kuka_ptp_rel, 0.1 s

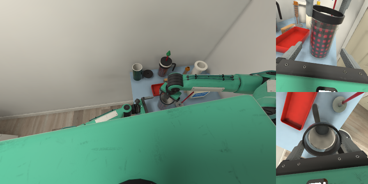R joints 45 59 -81 131 48 -86 126, 366 -261 166, 5 -9 -99, -80 -60 1, 101. L joints 20 18 -76 88 124 -15 77, 359 -183 86, 9 -98 -18, -100 -9 0, 110. Torso joints 830. Base. Camera 117 -14 801, 45 -9 -89, -19 -98 0

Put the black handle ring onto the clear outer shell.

R: PTP_REL {A1 0.06, A2 0.19, A3 0.12, A4 -0.24, A5 0.50, A6 0.46, A7 -0.64}
R: GRIP(91.3)
